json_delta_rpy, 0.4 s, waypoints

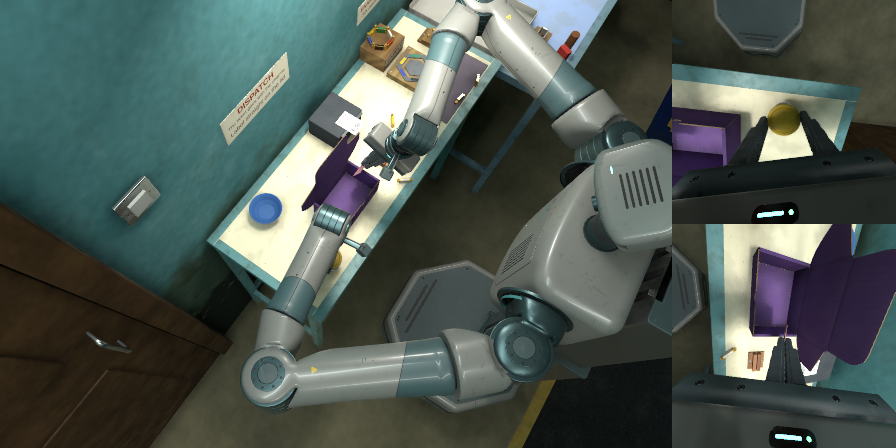R 538 -61 987, 40 -2 -92, 92 -3 40, 1. L 493 187 895, 0 0 -100, -23 97 0, 61. Base. Camera 312 482 2083, 17 -30 -94, -84 -54 2

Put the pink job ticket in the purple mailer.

{"right": {"position": {"x": 18.5, "y": 53.2, "z": -54.4}, "rotation": {"roll": -0.5, "pitch": -12.3, "yaw": 0.6}}, "left": {"position": {"x": 0.1, "y": 0.7, "z": -0.1}, "rotation": {"roll": 0.0, "pitch": -0.1, "yaw": 0.0}, "grip": 0.36}, "base": {"forward": 0.1, "left": 0.1, "turn_left": 0.0}}
